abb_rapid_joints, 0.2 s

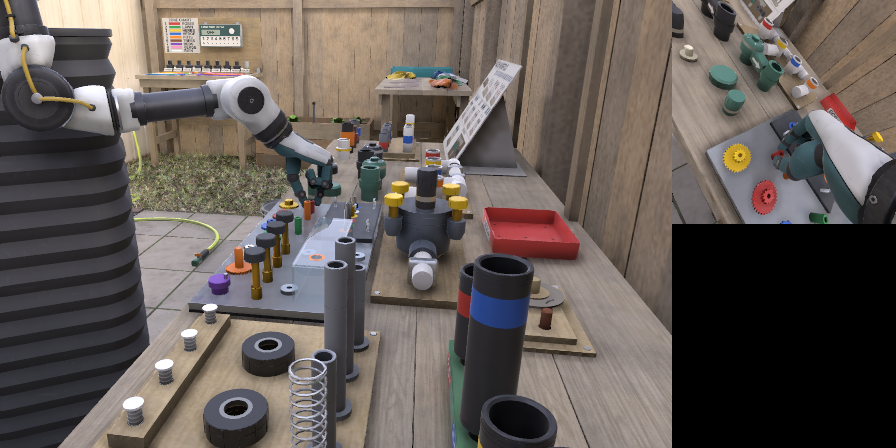R joints -1 8 96 5 -54 5, 454 -282 41, 6 0 -100, 100 -5 6, 1, tips 15 35 124, 16 57 126, 6 44 69, -10 41 61, -22 40 55. Torso joints 450. Base. Camera 127 -1180 326, 36 87 -33, 92 -39 0
MoveAbsJ [-1.3,7.9,95.6,4.8,-53.7,4.7], vmax, fine, tool0;
g_MoveTo 0.6;
Set_thumb [14.9,34.7,124.4];
Set_index [16.1,56.7,126.0];
Set_middle [6.2,44.0,69.0];
Set_ring [-9.6,41.1,60.7];
Set_little [-21.6,40.0,54.8];
Set_torso [450.1];
Set_base [0.0,0.0,0.0];

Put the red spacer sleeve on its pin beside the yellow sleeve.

MoveAbsJ [-1.1,9.2,98.2,5.9,-56.5,5.1], vmax, fine, tool0;
g_MoveTo 0.3;
Set_thumb [15.8,41.0,122.7];
Set_index [17.0,50.7,123.9];
Set_middle [6.2,43.9,69.1];
Set_ring [-9.6,40.8,61.0];
Set_little [-21.3,39.5,55.5];
